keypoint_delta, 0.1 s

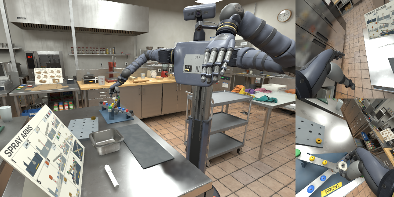R -272 335 1286, 1 100 -1, -97 1 23, 16, tips 16 26 124, 15 69 125, 6 44 63, -10 43 56, -22 41 51. L 205 65 517, 0 100 0, 60 0 80, 96, tips 15 12 123, 21 -106 124, 4 -106 125, -13 -107 122, -28 -104 102. Base. Camera 1392, 0 26 97, 100 -1 0

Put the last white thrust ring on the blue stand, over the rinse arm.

R500512499485500504514499497t501514497i502485496m500500501r500499500l501500501 L501500500 B500500500
